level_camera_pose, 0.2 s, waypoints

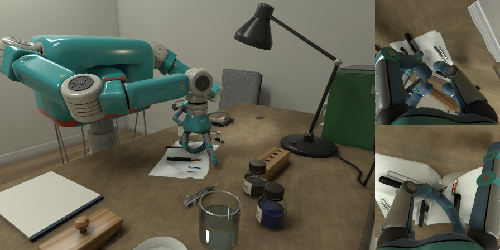R 26 301 661, 0 100 1, -83 0 -55, 0, tips 0 -5 111, 88 0 116, 0 5 111, -87 0 116. L 5 276 789, -12 79 -60, -13 59 80, 6, tips 0 0 123, 20 0 91, 0 -19 91, -19 0 91. Camera 315, 0 31 95, 100 1 0
R506575415500600501417500445000t500500500i500500500m500500500r500500500 L501569447488579440487559580006t500500500i500500500m500500500r500500500

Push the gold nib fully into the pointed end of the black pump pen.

Rt500503498i501500500m500495497 L505572441481580443487556582006t500501500m500499500
